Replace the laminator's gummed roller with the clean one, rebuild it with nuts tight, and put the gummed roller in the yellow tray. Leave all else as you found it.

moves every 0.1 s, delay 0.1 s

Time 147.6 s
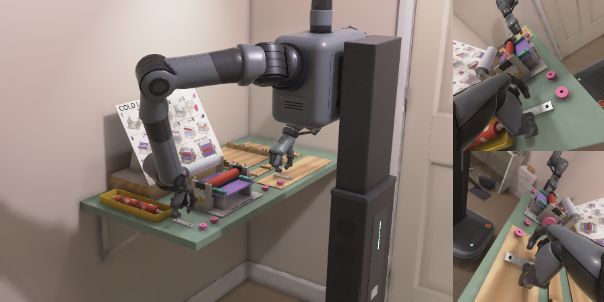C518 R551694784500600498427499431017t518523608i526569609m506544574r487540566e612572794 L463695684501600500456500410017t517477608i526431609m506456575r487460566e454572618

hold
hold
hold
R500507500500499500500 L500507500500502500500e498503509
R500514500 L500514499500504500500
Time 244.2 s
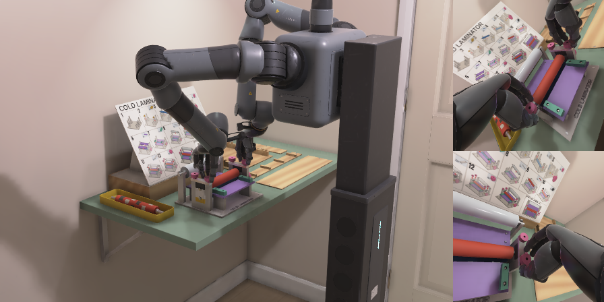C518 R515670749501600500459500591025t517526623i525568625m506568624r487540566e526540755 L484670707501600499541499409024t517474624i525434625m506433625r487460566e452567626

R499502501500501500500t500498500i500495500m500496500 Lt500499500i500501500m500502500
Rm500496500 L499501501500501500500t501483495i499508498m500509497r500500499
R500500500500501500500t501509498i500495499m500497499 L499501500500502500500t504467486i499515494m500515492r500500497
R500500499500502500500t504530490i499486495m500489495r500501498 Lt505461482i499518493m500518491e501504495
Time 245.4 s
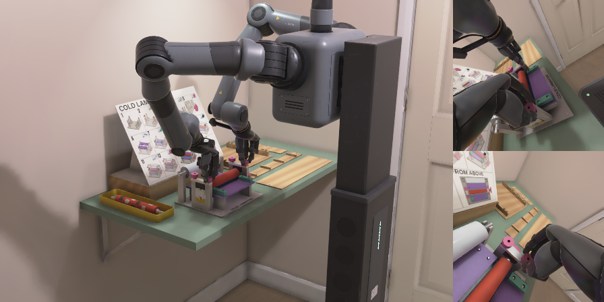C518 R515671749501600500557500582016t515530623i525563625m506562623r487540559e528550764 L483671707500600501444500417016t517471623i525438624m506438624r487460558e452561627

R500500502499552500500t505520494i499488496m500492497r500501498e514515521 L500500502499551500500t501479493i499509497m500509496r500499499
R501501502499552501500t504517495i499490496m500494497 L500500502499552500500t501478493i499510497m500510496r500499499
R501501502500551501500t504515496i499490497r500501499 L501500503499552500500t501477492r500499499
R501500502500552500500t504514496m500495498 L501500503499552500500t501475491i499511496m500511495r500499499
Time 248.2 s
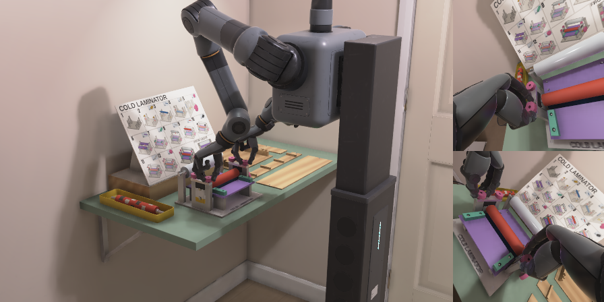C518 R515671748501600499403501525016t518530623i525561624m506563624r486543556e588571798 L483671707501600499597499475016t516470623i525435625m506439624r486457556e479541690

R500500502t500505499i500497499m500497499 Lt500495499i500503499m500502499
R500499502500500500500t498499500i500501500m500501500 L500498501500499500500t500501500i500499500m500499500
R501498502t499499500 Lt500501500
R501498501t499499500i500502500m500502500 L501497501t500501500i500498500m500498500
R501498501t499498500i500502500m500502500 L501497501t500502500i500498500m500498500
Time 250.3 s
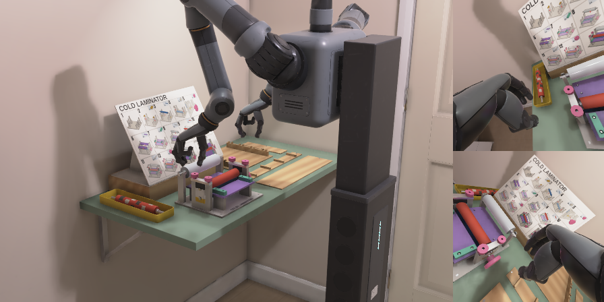C518 R519653772500600499403501525035t517521624i526572625m506572624r487540566e611552793 L471651690501600500597499475034t516478624i526428625m506427625r487460566e477519671

hold
hold
L500501500
hold
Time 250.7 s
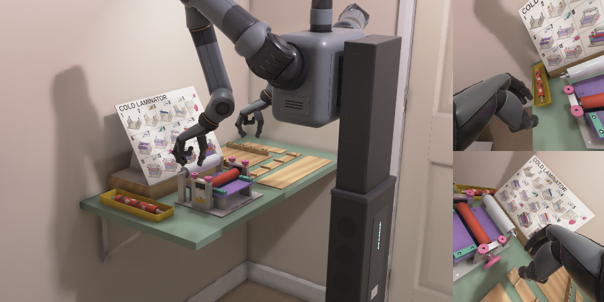C518 R519653772501600499403501525035t517521624i526572625m506572624r487540566e611552793 L471651690501600500597499475034t516478624i526428625m506427625r487460566e477519671

hold
hold
hold
hold
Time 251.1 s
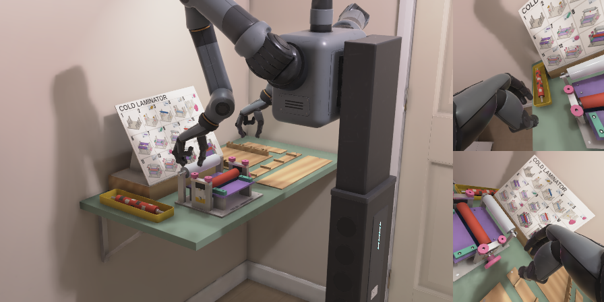C518 R519653772501600499403501525035t517521624i526572625m506572624r487540566e611552793 L471652690501600500597499475034t516478624i526428625m506427625r487460566e476520671

hold
hold
hold
hold
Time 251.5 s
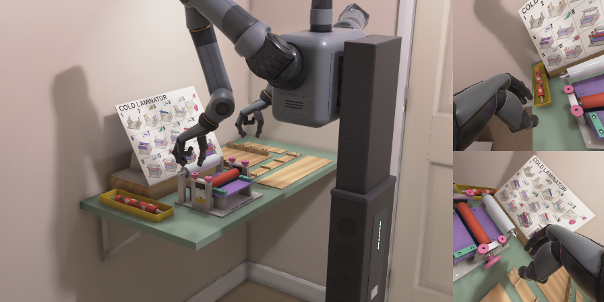C518 R519653772501600499403501525035t517521624i526572625m506572624r487540566e611552793 L471652690501600500597499475034t516478624i526428625m506427625r487460566e476520671

done
